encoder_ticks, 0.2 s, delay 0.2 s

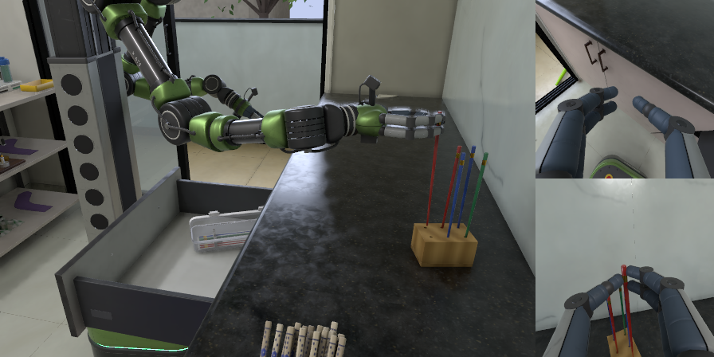R joints 34 34 71 84 -57 13, 797 -549 497, 95 -31 6, -31 -95 0, 2, tips 0 -10 145, 12 10 146, -12 10 146. L joints -4 -36 131 26 -39 88, 420 217 247, 69 32 -64, 42 -91 0, 20, tips 0 20 145, 12 -18 147, -12 -18 147. Torso joints 603. Base. Camera 557 -1309 727, -8 91 -42, 100 8 -1
2436,2433,2852,2998,1402,2200,2,0,-10,145,12,10,146,-12,10,146,2001,1639,3536,2346,1607,3049,20,0,20,145,12,-18,147,-12,-18,147,603,0,0,2048

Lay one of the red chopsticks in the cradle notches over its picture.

2448,2241,3090,3088,1283,2085,0,0,-2,142,12,4,144,-12,3,144,2001,1639,3536,2346,1606,3049,20,0,20,145,12,-18,147,-12,-18,147,603,0,0,2048
